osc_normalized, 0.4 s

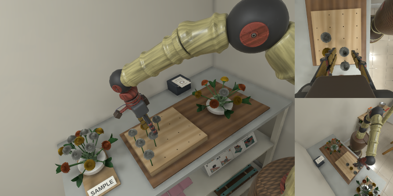R 427 435 177, 7 -19 -98, -96 -29 -1, 55. Base. Camera -161 455 761, 81 -5 -59, -21 -96 -20

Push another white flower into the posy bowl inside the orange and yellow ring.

[-0.003, -0.002, -0.037, 0.000, 0.000, 0.000, 0.17, 0.000, 0.000, 0.000]
